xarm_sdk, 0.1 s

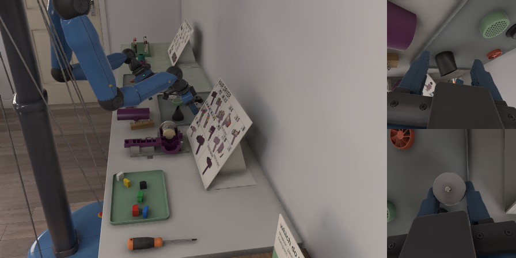R 566 -15 81, 48 14 -87, -9 -97 -21, 42. L 433 182 99, 47 -37 -80, 87 32 37, 67. Base. Camera 25 -1393 802, 32 81 -49, 93 -36 1
right.set_servo_cartesian([566.0, -14.5, 80.8, -166.3, -26.7, -11.6])
right.set_gripper_position(381)
left.set_servo_cartesian([433.4, 182.3, 98.9, 155.3, 28.5, 98.0])
left.set_gripper_position(605)
base.move(0.0, 0.0, 0.0)

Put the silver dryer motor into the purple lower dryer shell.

right.set_servo_cartesian([531.4, -53.0, 99.4, -154.3, -13.9, -31.9])
right.set_gripper_position(293)
left.set_servo_cartesian([433.0, 181.7, 99.3, 155.2, 28.4, 98.0])
base.move(-0.1, 0.1, 0.0)
